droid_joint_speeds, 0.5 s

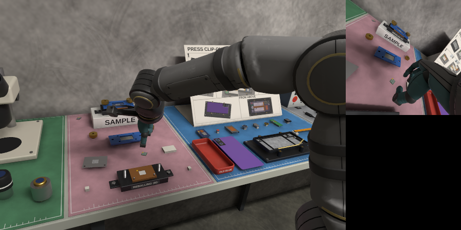R joints -19 10 -14 106 -37 48 80, 508 -28 56, 3 4 -100, 61 -79 -2, 17, tips 13 18 90, 14 59 91, 5 36 63. Torso joints 336. Base. Camera 107 358 407, 57 -70 -43, -75 -65 7

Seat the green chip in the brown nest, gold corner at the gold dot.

[0.02, 0.14, -0.02, -0.04, 0.00, -0.04, 0.07, 0.81, 0.000, 0.003, 0.000, 0.001, -0.001, -0.001, 0.000, 0.002, 0.000, 0.000, 0.000, 0.000, 0.000]
